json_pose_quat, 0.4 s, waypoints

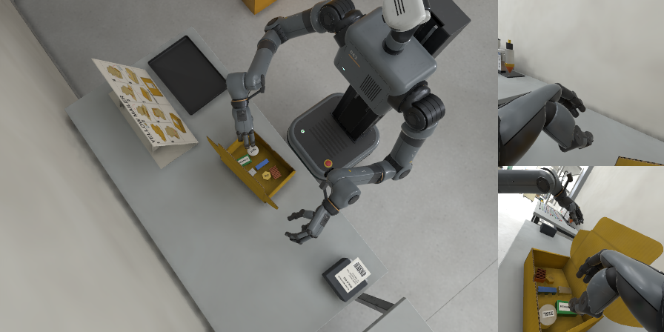R 544 -93 149, 12 34 -93, 49 79 36, 41, tips 17 18 124, 26 75 125, 6 75 124, -13 40 67. L 628 266 234, 69 -43 -58, -65 -72 -23, 40, tips 17 -19 123, 26 -75 125, 6 -75 125, -13 -40 67. Base. Camera 792 248 1511, -13 -18 -97, -81 58 0
{"right": {"position": [0.544, -0.093, 0.149], "rotation": [0.010, 0.263, 0.947, 0.185], "gripper": 0.041, "thumb": [0.017, 0.018, 0.124], "index": [0.026, 0.075, 0.125], "middle": [0.006, 0.075, 0.124], "ring": [-0.013, 0.040, 0.067]}, "left": {"position": [0.628, 0.266, 0.234], "rotation": [0.062, 0.809, -0.370, 0.452], "gripper": 0.040, "thumb": [0.017, -0.019, 0.123], "index": [0.026, -0.075, 0.125], "middle": [0.006, -0.075, 0.125], "ring": [-0.013, -0.040, 0.067]}, "base": [0.000, 0.000, 0.000]}

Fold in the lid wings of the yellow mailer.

{"right": {"position": [0.551, -0.135, 0.169], "rotation": [-0.026, 0.387, 0.887, 0.251], "middle": [0.006, 0.076, 0.124]}, "left": {"position": [0.635, 0.266, 0.204], "rotation": [0.097, 0.835, -0.231, 0.490], "thumb": [0.017, -0.018, 0.124], "middle": [0.006, -0.075, 0.124]}}
